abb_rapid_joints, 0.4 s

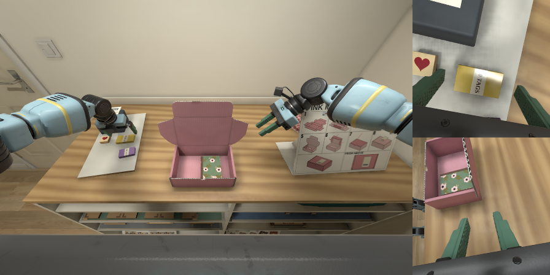R joints 99 47 -96 76 129 -66 -72, 547 -219 171, -1 64 -77, 100 1 0, 38. L joints 96 42 -105 58 89 -56 27, 636 416 64, 30 5 -95, 14 -99 0, 110. Torso joints 503. Base. Head 0 46. Camera 114 0 569, 70 0 -72, 0 -100 0
T_ROB_R: MoveAbsJ [99.1,46.6,-96.1,75.5,128.5,-66.1,-72.3], vmax, fine, tool0;
T_ROB_R: g_MoveTo 37.6;
T_ROB_L: MoveAbsJ [96.1,42.0,-105.4,57.6,88.7,-56.4,26.9], vmax, fine, tool0;
T_ROB_L: g_MoveTo 110.0;
Set_torso [502.7];
Set_base [0.0,0.0,0.0];
Set_head [0.1,45.9];

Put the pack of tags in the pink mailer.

T_ROB_R: MoveAbsJ [99.1,46.5,-96.1,75.4,128.5,-66.1,-72.3], vmax, fine, tool0;
T_ROB_L: MoveAbsJ [95.6,41.8,-105.3,57.4,88.2,-55.7,27.3], vmax, fine, tool0;
